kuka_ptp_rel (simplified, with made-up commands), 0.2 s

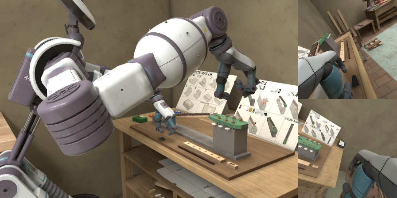R joints 148 99 -97 124 82 -78 28, 540 -514 346, 0 1 -100, 100 -3 0, 29, tips 24 24 134, 24 92 135, 9 54 93. L joints 92 57 -83 126 69 -47 2, 554 67 43, 1 -4 -100, -38 92 -4, 20, tips 24 -30 133, 25 -87 135, 8 -55 93. Torso joints 425. Base. Camera -19 -1274 566, 33 92 -23, 94 -35 -4

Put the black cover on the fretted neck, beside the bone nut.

R: GRIP(29.1)
L: PTP_REL {A1 -1.61, A2 0.72, A3 1.20, A4 0.45, A5 -2.13, A6 0.26, A7 7.46}
L: GRIP(20.7)
